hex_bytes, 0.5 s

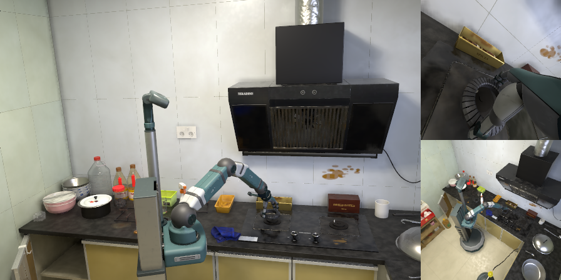R 316 966 2024, 0 100 0, 67 0 74, 96, tips 16 -16 121, 21 112 120, 4 111 123. Base. Camera 1041, -1 23 97, 100 5 0

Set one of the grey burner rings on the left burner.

7F083F84080880C8180007F57F37F77FF7F37FF800800800800800800
